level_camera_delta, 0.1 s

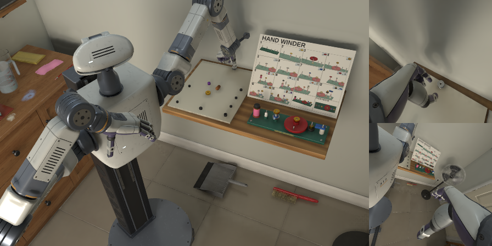R -220 728 678, 0 100 0, 83 0 56, 96, tips 15 -12 123, 21 106 124, 4 106 125, -13 107 122, -28 104 102. L 144 1118 1564, 28 95 12, 48 -3 -88, 20, tips 15 -23 124, 15 -71 125, 6 -44 74, -10 -40 66, -21 -39 60. Base. Camera 1186, -6 70 71, 100 9 0

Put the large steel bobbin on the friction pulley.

R500500500500500500500 L511520523501493505501t500500500i500500500m500500500r500499499l500500499 B500500500
